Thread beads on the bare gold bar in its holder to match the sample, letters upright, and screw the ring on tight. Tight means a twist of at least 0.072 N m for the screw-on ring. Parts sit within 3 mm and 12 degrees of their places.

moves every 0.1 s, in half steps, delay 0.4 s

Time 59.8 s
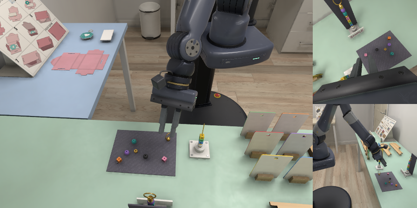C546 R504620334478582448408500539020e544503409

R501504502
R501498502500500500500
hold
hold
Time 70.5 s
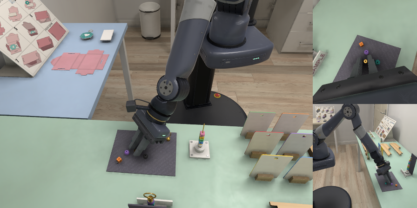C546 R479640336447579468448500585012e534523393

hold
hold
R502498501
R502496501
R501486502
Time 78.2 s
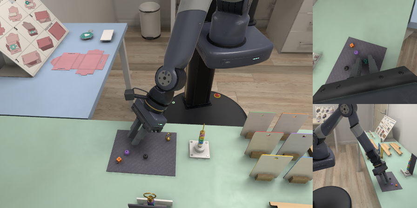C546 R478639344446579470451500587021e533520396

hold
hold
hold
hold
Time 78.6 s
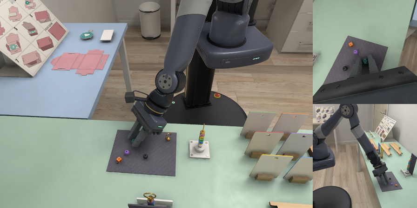C546 R478640344446579470451500587021e533521396

hold
R500488500
R504474501
R521458502499498502500
R540446501
R563442502501496502500
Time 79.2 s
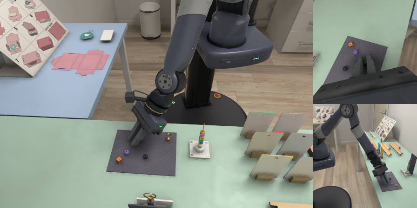C546 R478640344446579470452500588013e533521396

R580444503502492499500
R588448503504490499500
R590450503504488499500
R590450503502488499500
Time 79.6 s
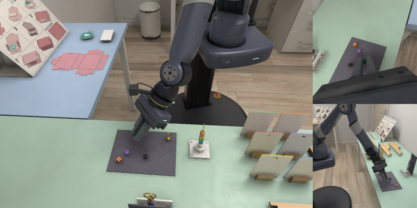C546 R484630344445578469451500587013e541511400

R590450501501488498500
R588452501501488498500
R587454499499486498500
R579460491498486499500
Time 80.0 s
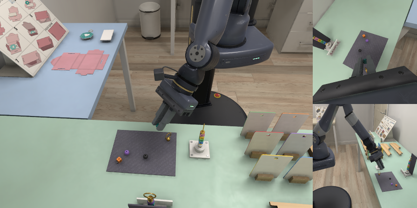C546 R500620345448579467445498583013e550503405

R568468484498488499500
R546482480499492498500
R527492479499494498500
R511496486
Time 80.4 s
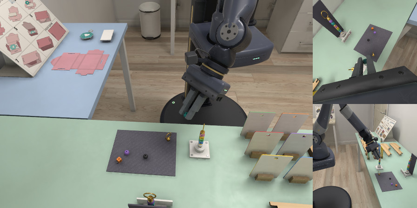C546 R522608344452579462436499577013e564494416

hold
hold
R499500502
hold
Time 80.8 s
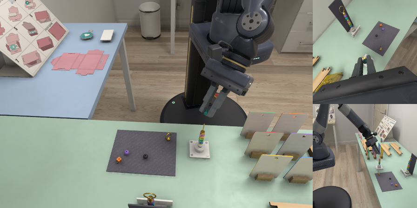C546 R531605340455579458432500573013e567493416

R497500497
R493500490
R489502484
R487504483
R490504488498500501500
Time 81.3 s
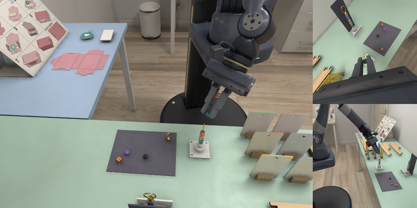C546 R531605340455579458432500573013e567493416

R494506493
R497506497
R500508500
R501510502
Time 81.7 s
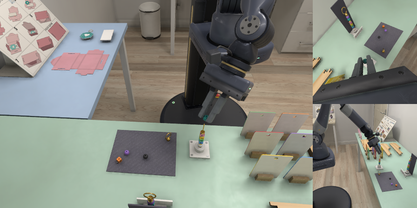C546 R529606336455579458432500573013e565495414

R501512502
R500512500
R500514500
R500524500
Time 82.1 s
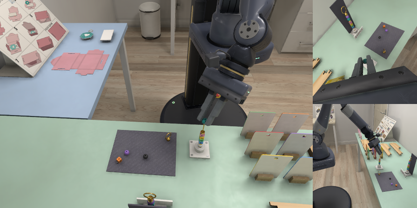C546 R528608336455579458432500573013e565496412

R499530502
R499528502
R501518502500500500514
R501508502500500500510
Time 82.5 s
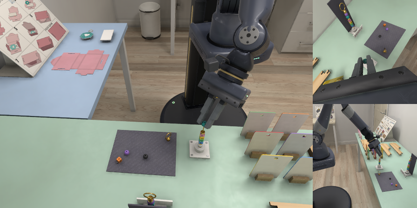C546 R528611336455579458432500573013e565497410

hold
hold
hold
hold
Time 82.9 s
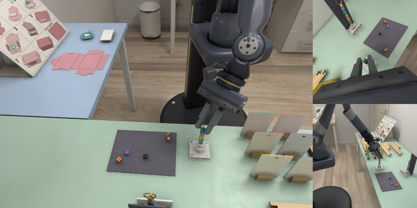C546 R528616336455579458432500573023e564500406

R500486500
R498472501
R494458502498502501500
R486454502496504501500
R465478502498508501500
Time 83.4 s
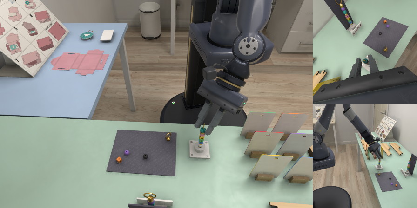C546 R528615336455579458432500573023e564499407

R442506502500512500500
R420530503502516499500
R405538503502520499500
R399542505502522499500
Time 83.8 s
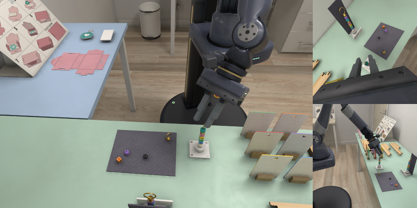C546 R525607336453578458434501575023e564496411

R401542504502522499500
R399544505501520502500
R401542504501518502500
R409540504498518501500
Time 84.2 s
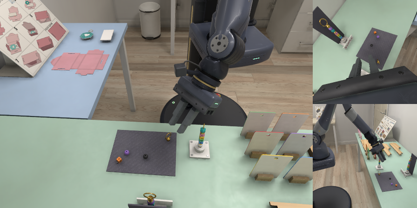C546 R508614336449579465443500582023e557501406

R424536504498514501500
R447530503498510501500
R470520503500506500500
R485510500
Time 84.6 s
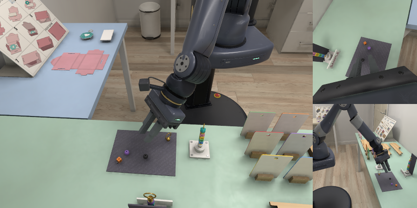C546 R484625337444579474458500591023e542513398

R496502501
hold
hold
hold
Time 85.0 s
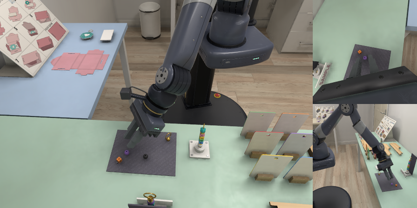C546 R476630338443579477462500593023e537518396

hold
R494508495
R489520491499500502500
R486532489
R488536489500500500500
R491532492
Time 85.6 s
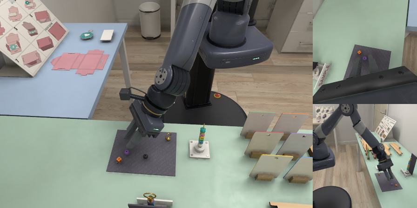C546 R476630337443579477462500593023e536519395

R498524499
R501512502
hold
hold
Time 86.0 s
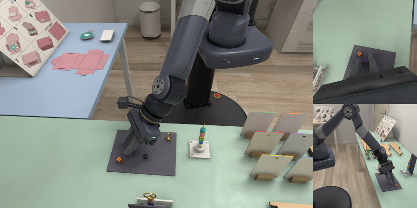C546 R473637335443579477462500593023e534525391

R500498500500500500487
hold
hold
hold
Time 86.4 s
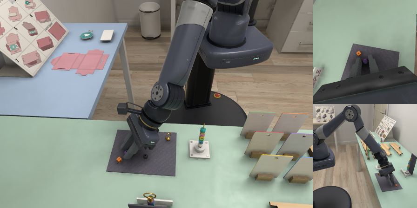C546 R473640335443579477462500593023e533527391

hold
hold
R502486501
R505470503498500501500
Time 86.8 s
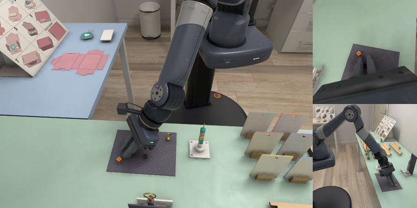C546 R473640335443579477462500593013e533527391

R524456505498498501500
R547446509500494500500
R569442513502490499500
R584446517504486499500
R593450518504486499500
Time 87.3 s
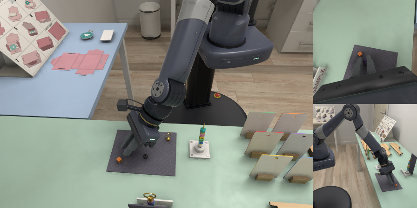C546 R475634335443578476462501592013e535522393

R595452520503486497500
R597454519501484498500
R595454518502482499500
R597454517502482499500
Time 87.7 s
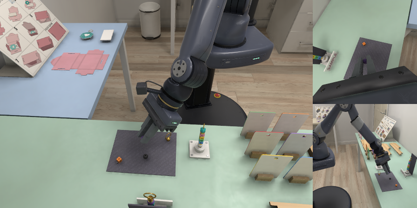C546 R492623338445579472454499589013e546509399

R596454515499482498500
R588460508498482499500
R576466496498482501500
R554478486498486501500
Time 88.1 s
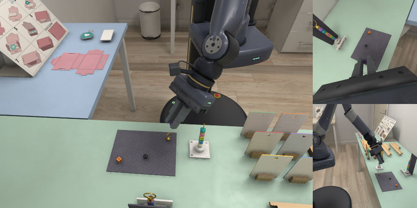C546 R510614341449580467444498583013e555501406

R530490483498492499500
R513496488498496499500
hold
hold
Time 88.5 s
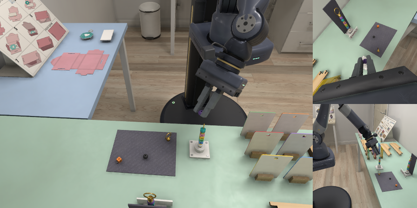C546 R529605342454579459433499574013e566493416

hold
R497500497
R493502492
R490502486
R489502484
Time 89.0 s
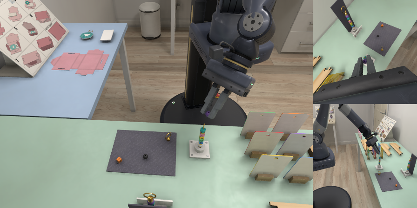C546 R531605340455579458432500573013e567493416

R492504488
R496506493
R499506496
R499508498
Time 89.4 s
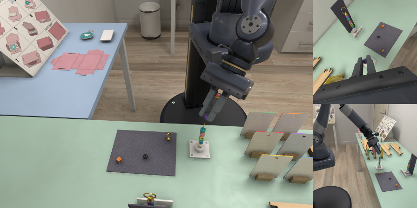C546 R529605337455579458432500573013e566494414

R500510500
R499512502
R499514502
R501516502
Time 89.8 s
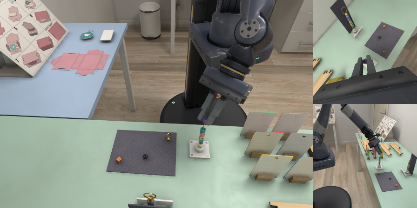C546 R529607336455579458432500573013e565496412

R501516502
R500516500500500500511
R498510501
hold
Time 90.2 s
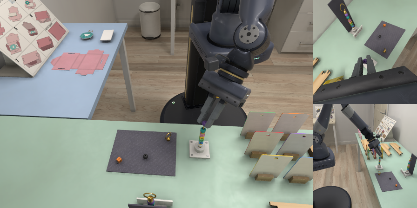C546 R529610336455579458432500573013e565497410

R501498502
hold
hold
hold
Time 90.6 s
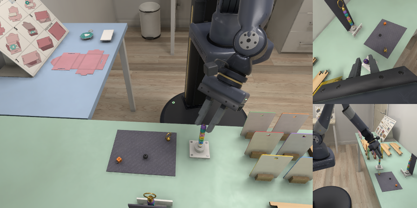C546 R528613336455579458432500573024e564498408

R507490508
R515482516501498502500
R518476524501490504500
R516476527502482506500
R509486524504476507500
R501498516507472510500
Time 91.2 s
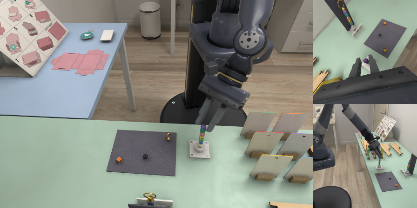C546 R529612336455579458432500573024e565497409

R490506515510464512500
R484510517513456515500
R480514518519444522500
R478518517524436526503
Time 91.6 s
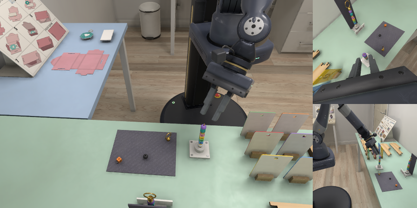C546 R532608342458578453422495562024e566493416

R475520516521432521500
R474518512516434512496
R476518511514438511500
R478516509510444514500
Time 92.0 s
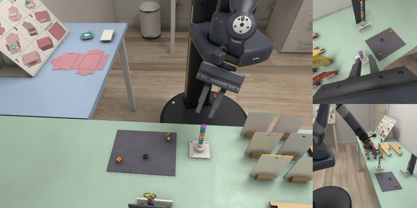C546 R529610345465578448407477528024e562493417

R479516506509444516500
R476518503509438518500
R476520503510432520500
R475520501512430519503
